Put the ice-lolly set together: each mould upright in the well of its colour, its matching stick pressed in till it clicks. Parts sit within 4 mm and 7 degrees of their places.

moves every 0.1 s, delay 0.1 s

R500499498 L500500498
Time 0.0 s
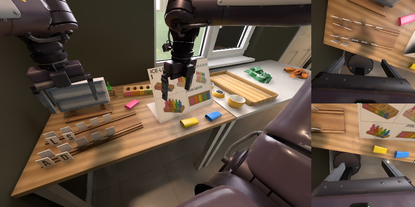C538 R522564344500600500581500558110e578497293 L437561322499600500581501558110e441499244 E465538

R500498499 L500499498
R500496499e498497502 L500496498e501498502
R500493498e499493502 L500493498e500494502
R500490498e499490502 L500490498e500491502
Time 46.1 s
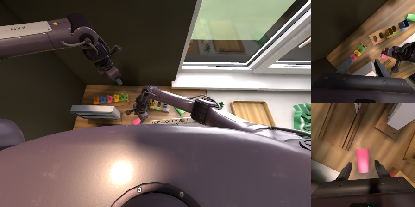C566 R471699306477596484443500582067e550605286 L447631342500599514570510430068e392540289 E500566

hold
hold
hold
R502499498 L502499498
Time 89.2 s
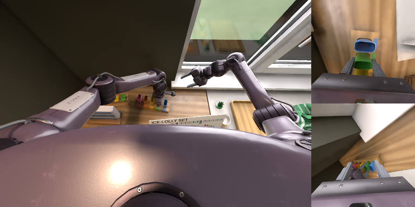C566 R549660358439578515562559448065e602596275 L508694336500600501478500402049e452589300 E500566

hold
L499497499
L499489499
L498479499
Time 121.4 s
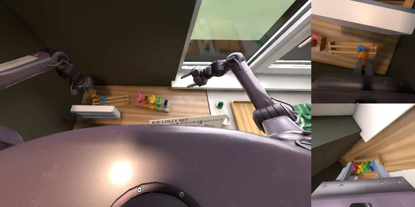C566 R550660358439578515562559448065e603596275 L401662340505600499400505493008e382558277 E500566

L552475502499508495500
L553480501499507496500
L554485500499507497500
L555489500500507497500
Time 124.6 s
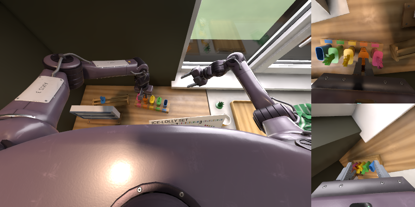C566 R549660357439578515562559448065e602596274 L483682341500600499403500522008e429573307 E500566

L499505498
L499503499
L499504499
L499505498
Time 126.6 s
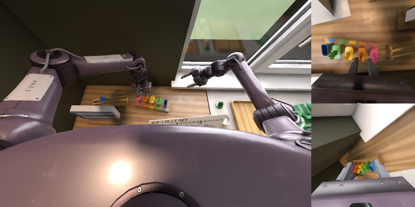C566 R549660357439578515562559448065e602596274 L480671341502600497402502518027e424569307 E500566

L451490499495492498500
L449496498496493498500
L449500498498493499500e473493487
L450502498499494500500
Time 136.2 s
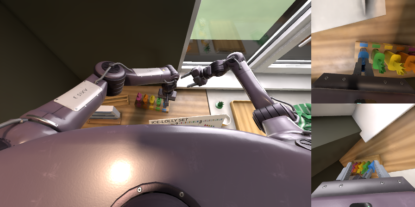C566 R549660358439578515562559448065e602596275 L520686333500600499402500522008e463579304 E500566

hold
L498498498
L498491498
L499481499e497489505
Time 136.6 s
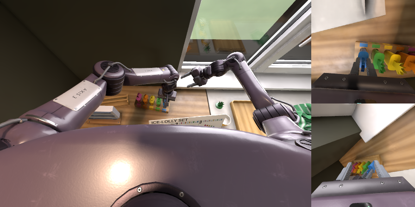C566 R549660357439578515562559448065e602596274 L519685333500600499402500522025e462578304 E500566

L499469499e494481509
L499460498499500499500
L499457499498500498500
L499458499498500498500
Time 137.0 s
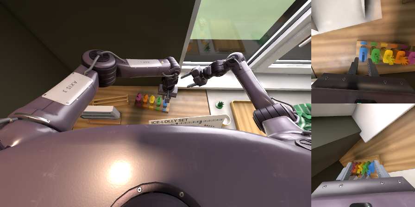C566 R549660357439578515562559448065e602596274 L519671333501600499402501522027e457571308 E500566

L499467499500500500500
L499478498502500503500
L499489498
L499496498
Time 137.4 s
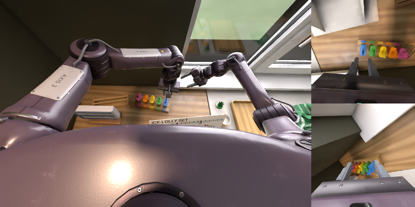C566 R549660357439578515562559448065e602596274 L520659333500600500402500522027e454564310 E500566

hold
hold
hold
hold
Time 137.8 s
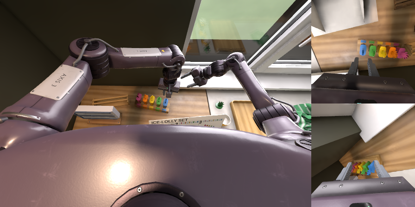C566 R549660357439578515562559448065e602596274 L519659333499600500402499522027e454564310 E500566

hold
hold
L499499499
hold
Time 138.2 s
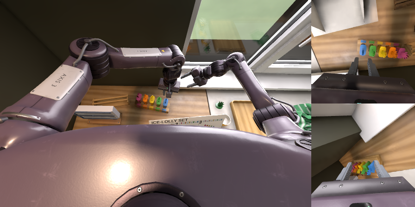C566 R549660357439578515562559448065e602596274 L519659333499600500402499522027e454564310 E500566

hold
hold
hold
hold
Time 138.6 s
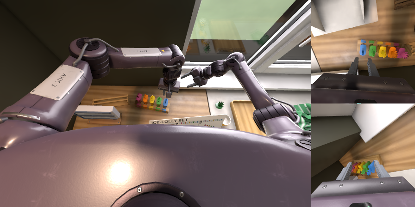C566 R549660357439578515562559448065e602596274 L519659333499600500402499522027e454564310 E500566

done
